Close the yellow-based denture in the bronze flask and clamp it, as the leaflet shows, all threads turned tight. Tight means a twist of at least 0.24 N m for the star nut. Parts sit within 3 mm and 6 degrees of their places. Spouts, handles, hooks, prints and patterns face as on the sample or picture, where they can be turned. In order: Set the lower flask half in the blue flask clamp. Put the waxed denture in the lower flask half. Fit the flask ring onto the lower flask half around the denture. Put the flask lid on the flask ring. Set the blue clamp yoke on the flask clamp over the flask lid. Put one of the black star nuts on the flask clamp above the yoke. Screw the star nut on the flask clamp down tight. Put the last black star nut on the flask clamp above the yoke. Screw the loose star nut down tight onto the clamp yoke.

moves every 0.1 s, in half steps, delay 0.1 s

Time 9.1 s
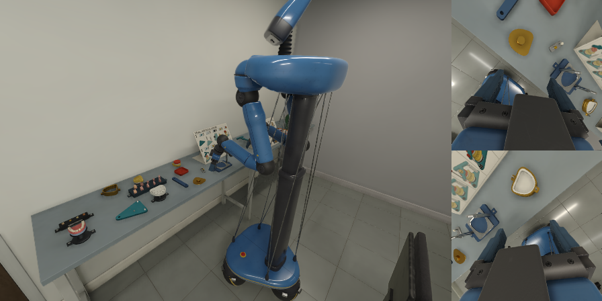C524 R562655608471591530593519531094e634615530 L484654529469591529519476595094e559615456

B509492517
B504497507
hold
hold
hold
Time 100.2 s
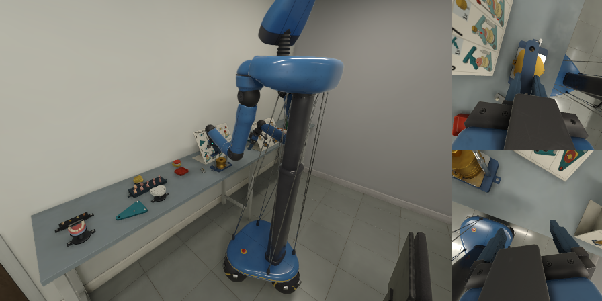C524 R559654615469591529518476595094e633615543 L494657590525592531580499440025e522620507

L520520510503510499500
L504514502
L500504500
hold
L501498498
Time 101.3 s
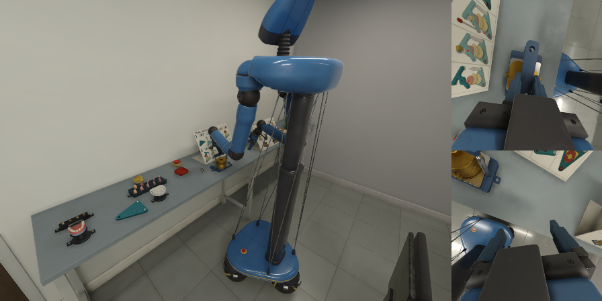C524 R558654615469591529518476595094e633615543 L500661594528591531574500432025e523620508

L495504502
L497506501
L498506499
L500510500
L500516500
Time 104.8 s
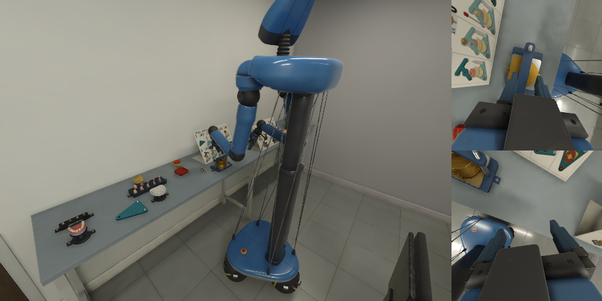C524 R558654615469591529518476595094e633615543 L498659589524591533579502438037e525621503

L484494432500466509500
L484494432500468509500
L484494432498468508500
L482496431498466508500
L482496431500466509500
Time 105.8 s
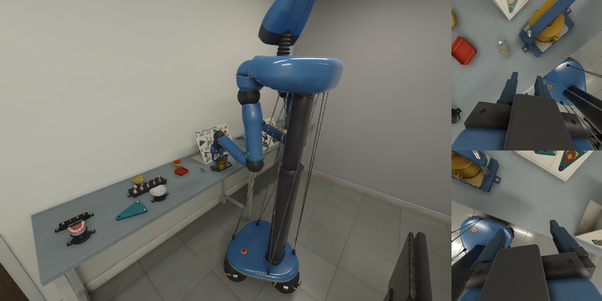C524 R559654615469591529518476595094e633615543 L488656551486592536599516497037e549620473

L484494432498468508500
L486494438498470508500
L489496450499476506500
L492498465498484504500
L494498484498492504500
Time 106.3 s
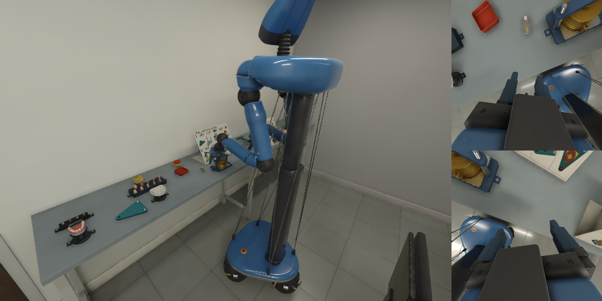C524 R559654615469591529518476595094e633615543 L484654534470591530594523524037e561616465

hold
L500500500500500500500
hold
hold
hold
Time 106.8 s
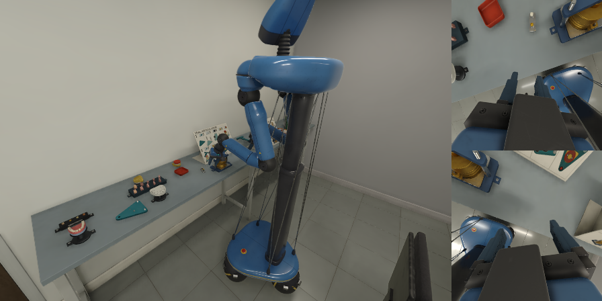C524 R559654615469591529518476595094e633615543 L484654532468590528593524528037e563615465

B500497500
B500493500
B500488500
B500483500
B500478501
B499473501
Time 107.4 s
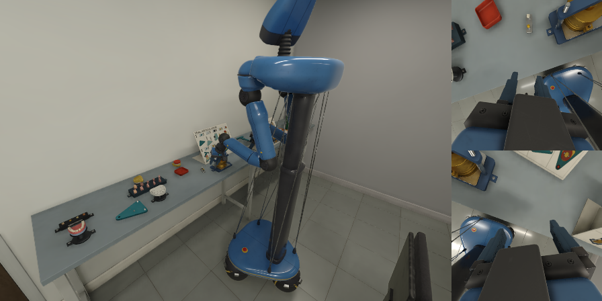C524 R561654618469591529518475595094e636615547 L487654535468591528593524528037e566615468

B499469500
B499465500
B500462501
B500458501
B499455501
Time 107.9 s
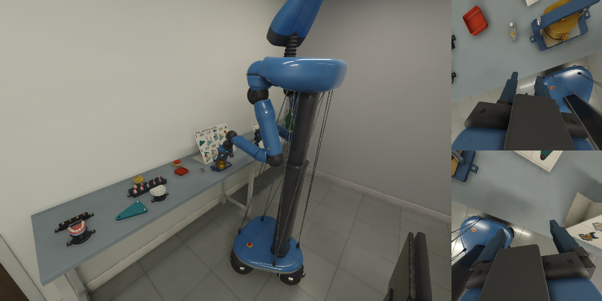C524 R574654631469591529518476595094e648615560 L499654548468590528593524528037e578615481

B499452501
B499449501
B500447500
B499446500
B499445501
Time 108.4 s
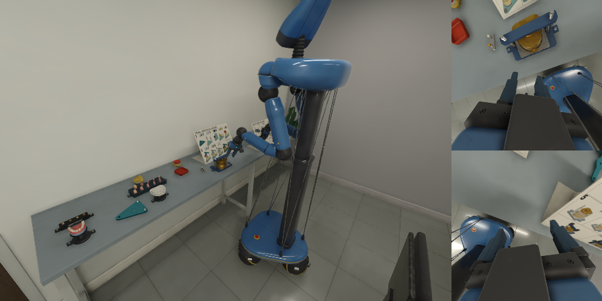C524 R590654649469591529517476595094e667615580 L515654565468591528593524528037e597615501

B499443501
B500443501
B499443501
B499444501
B499445501
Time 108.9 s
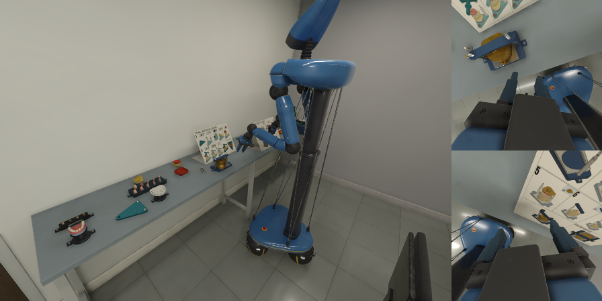C524 R613654674469591529517476595094e688615603 L538654590468591528593524528037e618615524

B500446501
B500448501
B499450501
B499452501
B499455501
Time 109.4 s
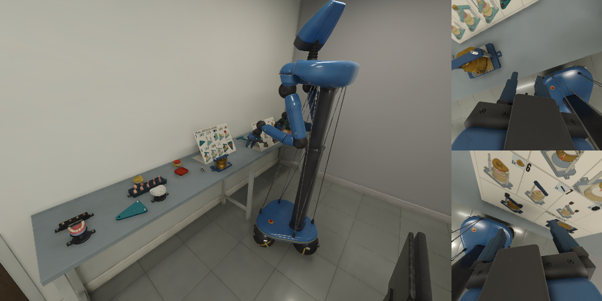C524 R632654696469591528517476596094e707615625 L558654612468591528593524529037e638615546

B500459500
B499463500
B499467501
B500471501
B500475500
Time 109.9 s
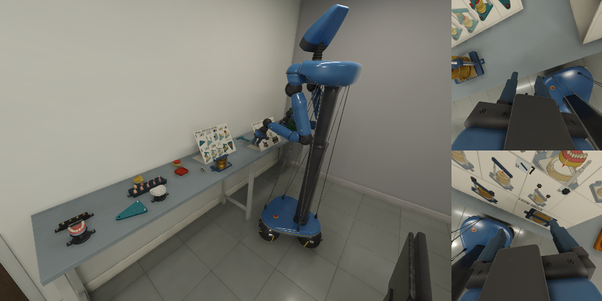C524 R647654712469591528517476596094e722615641 L573654628468591528593524529037e653615562

B500479500
B500484500
B500489500
B500494500
hold
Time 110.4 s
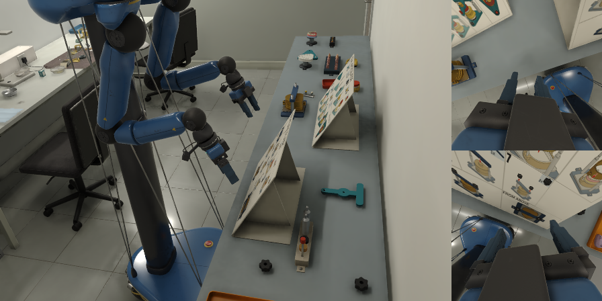C533 R485705525541591490530476408094e385667552 L510705634542591491432524431037e409667655

B499497502
B499492505
B499486508
B499482509
B498477511
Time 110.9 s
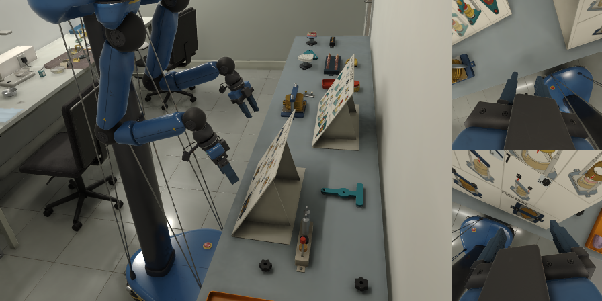C533 R485705524541591490532475408094e385667549 L509706633541591491433524430037e407667651

B498473514
B498470517
L500500500 B498467518
B498463520
B498460522
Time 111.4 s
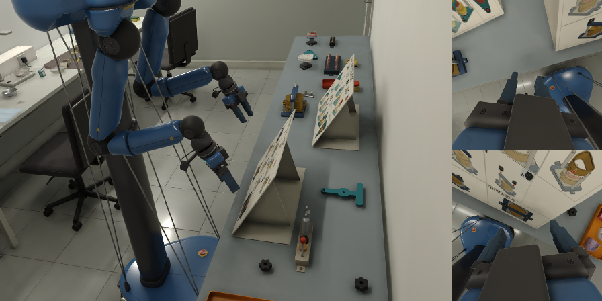C533 R485705513542591492537476410094e383667532 L502705623542591493437524426037e400667636

B497457523
B497454525
B497451526
B498449527
B497448528
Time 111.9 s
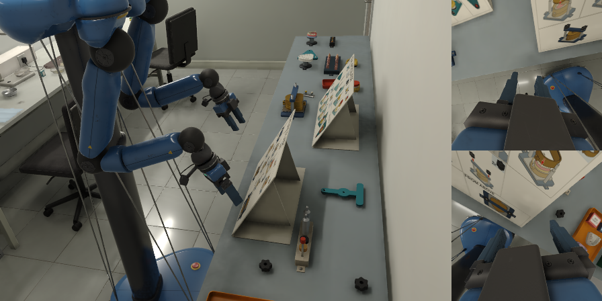C533 R486705496542591496545476414094e383667506 L493705607542590497444524421037e390667611

B497447529
B497446529
B498446530
B497445530
B497446529
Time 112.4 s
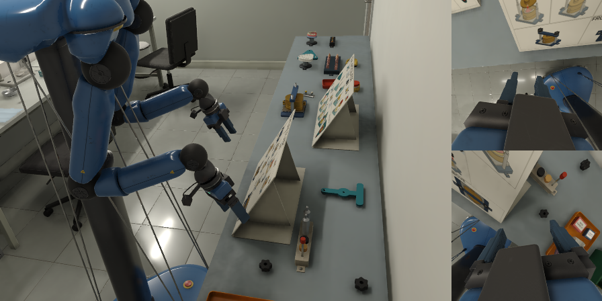C533 R489705476542591501554476419094e386667475 L484705588543590502453524415037e381667580

B497446529
B497447529
B497449528
B497451526
B498453525
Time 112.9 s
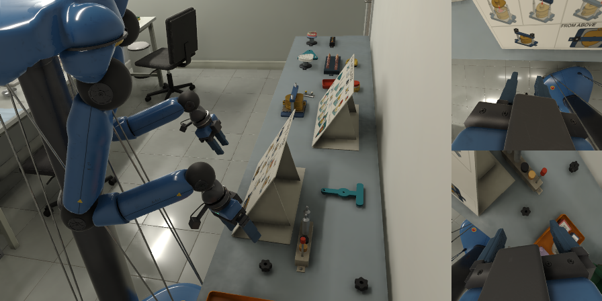C533 R495705457542591506563476426094e393667444 L478705567542590507463524410037e376667548

B498455524
B498458523
B497461521
B497464519
B498468517
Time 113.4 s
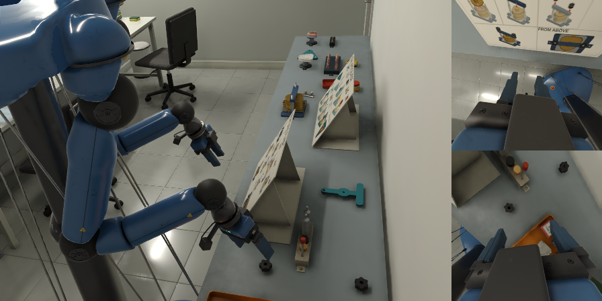C533 R502705441541591510569476432094e400667420 L474705549541591511471524407037e375667522

B498472516
B498476513
B499480511
B499485508
B499490506
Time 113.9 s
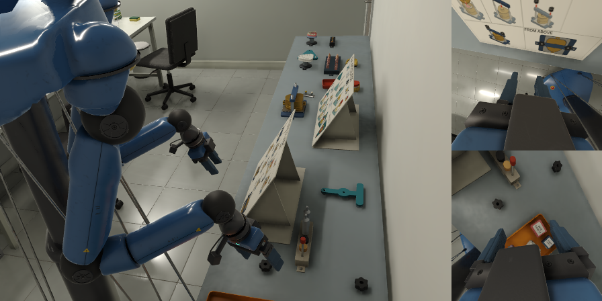C533 R506705432541591512573476436094e406667405 L473705539541590513476524406037e375667505

B499494503
hold
hold
hold
hold
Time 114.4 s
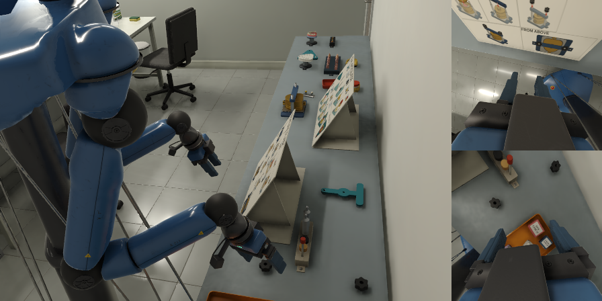C533 R507705430540591512574476437094e408667402 L472705537540590513477524406037e375667502

hold
hold
L505506466498498504516
L509512431496496506500
L511516411497496508500
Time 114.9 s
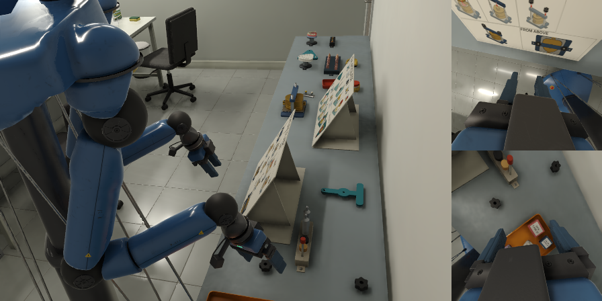C533 R507705430540591512574476437094e408667402 L473706534539591513478523405037e374667504

L515518401495496510500
L516520395493494511500
L518520392493494511500
L516518391493494511500
L516518393493496511500
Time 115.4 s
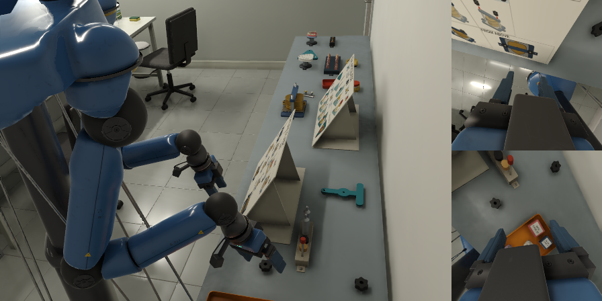C533 R507705431540591512574476437094e408667402 L476711510531594511480518404053e384670522

L520522396493496513500
L527524402493494513500
L540528413493494513500
L550534422493494515500
L563540431491494517500
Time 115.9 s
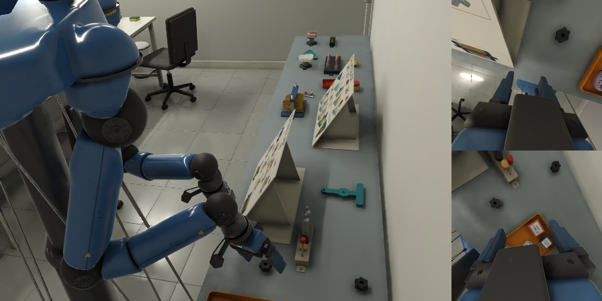C533 R507705431540591512574476437094e408667402 L484718480519598507484510402053e406674517

L572544441491494517500
L574544446493494515500
L569540453493494515500
L553530464495494510500
L536520475496496506500
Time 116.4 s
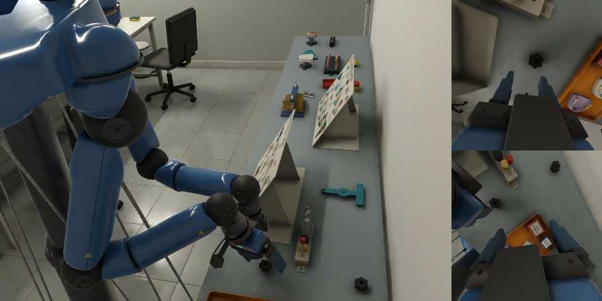C533 R507705430540591512574476437094e408667402 L502730463503600502489502401053e431671502

L519510489
L508502497498500500500
L500500500
hold
L500500500
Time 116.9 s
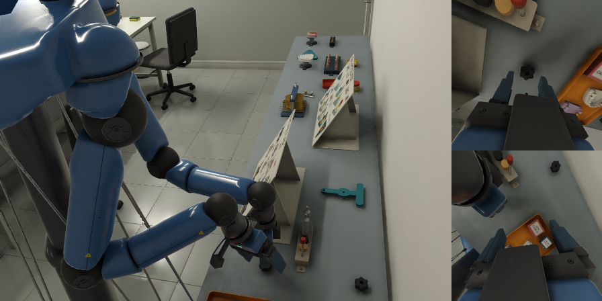C533 R507705431540591512574476437094e408667402 L507733460500600500491500400053e438668498

hold
hold
hold
hold
hold
L500500502
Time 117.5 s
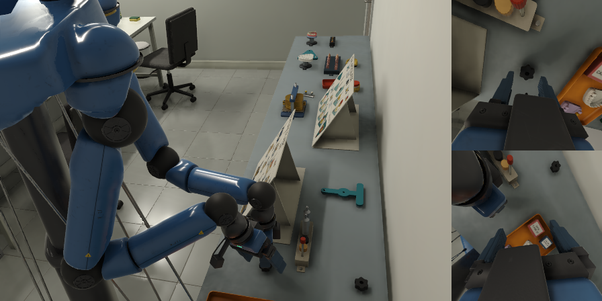C533 R507705430540591512574476437094e408667402 L507733460500600500491500400053e438668498

hold
hold
hold
L498516498
L498530498
L500532498
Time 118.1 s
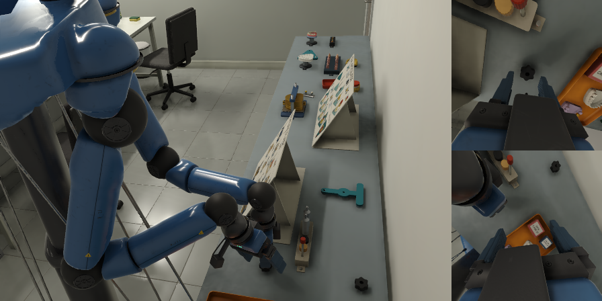C533 R507705431540591512574476437094e408667402 L507734460500600500491500400053e438668498

L500530498
L500528500
L500524500
L500512500
hold
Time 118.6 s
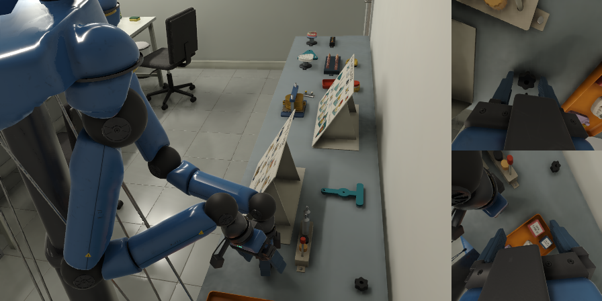C533 R507705430540591512574476437094e408667402 L507742459500600500491500400053e439668498

L500500500
L500500500500500502471
hold
hold
hold
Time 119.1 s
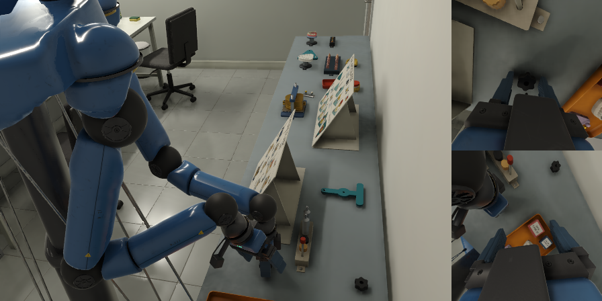C533 R507705430540591512574476437094e408667402 L507743459499600500491500400053e439667497

hold
hold
hold
hold
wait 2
L500488500
